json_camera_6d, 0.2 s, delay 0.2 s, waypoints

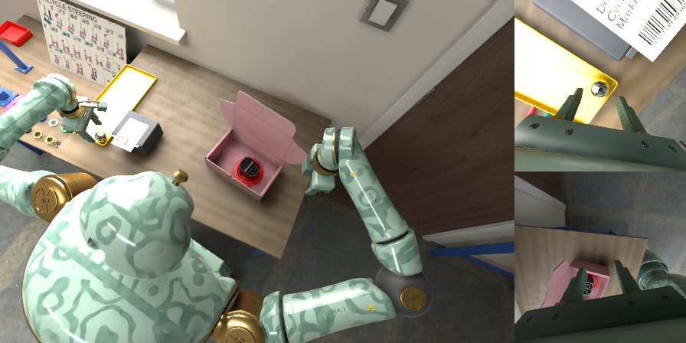R 148 29 690, -10 38 92, -7 92 -39, 50. L -571 -142 860, -11 37 92, -7 92 -37, 61. Base. Camera 1641, 10 -37 -93
{"right": {"position": [0.148, 0.029, 0.690], "rotation": [0.993, 0.103, 0.065, -0.070, 0.919, -0.388], "gripper": 0.050}, "left": {"position": [-0.571, -0.142, 0.860], "rotation": [0.992, 0.105, 0.074, -0.070, 0.925, -0.374], "gripper": 0.061}, "base": [0.000, 0.000, 0.000]}

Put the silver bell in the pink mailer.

{"right": {"position": [0.148, 0.029, 0.690], "rotation": [0.993, 0.103, 0.065, -0.070, 0.919, -0.388], "gripper": 0.050}, "left": {"position": [-0.571, -0.139, 0.868], "rotation": [0.992, 0.104, 0.075, -0.069, 0.926, -0.372], "gripper": 0.061}, "base": [0.000, 0.000, -0.001]}
